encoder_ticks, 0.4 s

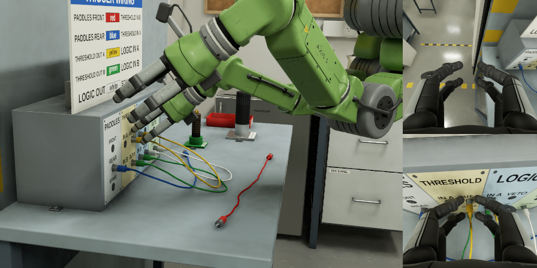R joints -38 -9 67 54 -6 -87 154, 614 57 1015, 76 -4 -65, -4 -100 1, 18, tips 18 -17 146, 18 17 147, -18 17 146, -18 -17 146. L joints 52 -27 95 63 76 -113 91, 493 470 1164, 79 -1 -62, 0 -100 1, 26, tips 18 21 147, 18 -21 147, -18 -21 147, -18 21 147. Torso joints 738. Base. Camera 239 1187 1300, 20 -95 -23, -98 -21 3
1621,1942,2811,2664,1981,1064,3797,18,18,-17,146,18,17,147,-18,17,146,-18,-17,146,2640,1740,3133,2766,2913,759,3083,26,18,21,147,18,-21,147,-18,-21,147,-18,21,147,738,0,0,2048

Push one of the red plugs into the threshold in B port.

1584,1801,2884,2784,2033,1044,3733,18,18,-17,146,18,17,146,-18,17,146,-18,-17,146,2640,1740,3133,2766,2913,759,3083,25,18,21,147,18,-21,146,-18,-21,147,-18,21,147,738,0,0,2048
